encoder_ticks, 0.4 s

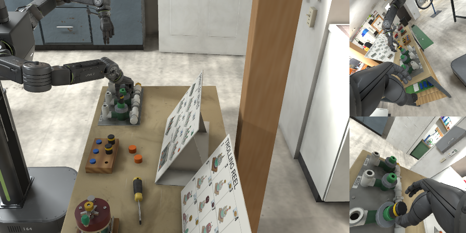R joints 99 46 -109 95 103 -41 -12, 565 -137 126, 0 0 -100, 57 82 0, 55, tips 12 5 104, 20 72 106, 6 72 105, -8 34 55, -18 33 50. L joints 119 76 -115 109 124 -65 -50, 444 281 203, 1 0 -100, -26 97 0, 31, tips 13 -17 105, 20 -61 105, 6 -61 105, -9 -34 55, -18 -32 50. Torso joints 738. Base. Camera 745 -1588 995, 3 82 -56, 100 -3 1
3175,2572,810,3124,3218,1583,1907,55,12,5,104,20,72,106,6,72,105,-8,34,55,-18,33,50,3402,2917,734,3287,3463,1314,1475,31,13,-17,105,20,-61,105,6,-61,105,-9,-34,55,-18,-32,50,738,0,0,2048

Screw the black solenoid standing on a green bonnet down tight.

3185,2529,798,3129,3194,1598,1967,47,14,7,105,20,72,105,6,72,105,-8,34,55,-18,33,50,3371,2920,770,3284,3458,1306,1477,31,13,-17,105,20,-61,105,5,-61,105,-9,-34,55,-18,-32,50,737,0,0,2048
